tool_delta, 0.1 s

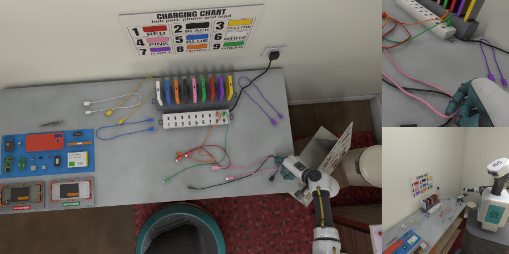R 361 1248 30, -27 96 -12, -48 -3 88, 10, tips 18 29 107, 18 65 108, 7 44 73, -10 41 62, -21 39 59. Base. Camera 2091, -1 99 17, 100 1 0

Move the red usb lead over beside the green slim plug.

R501505474503501506498t500502500i500498500m500500501r500500502l500500501 B500500500
